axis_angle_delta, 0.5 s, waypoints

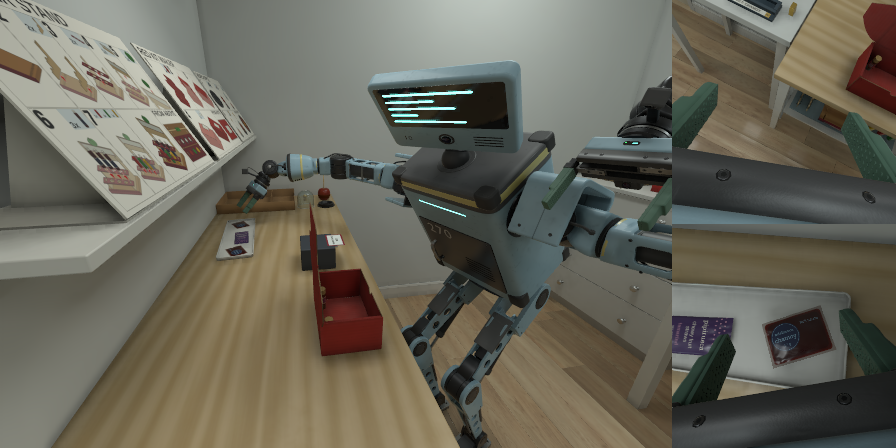R 584 -729 88, 69 3 -72, 4 -100 0, 93. L 285 375 337, 74 0 -67, -4 -100 -5, 110. Base. Camera 812 566 478, -44 -83 -35, -88 47 -1

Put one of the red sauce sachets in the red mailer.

right position: 0.1 -0.7 -0.1; rotation: -0.88 -0.02 -0.47 0.3
left position: 0.0 0.0 0.0
base: 0.0 0.0 0.0
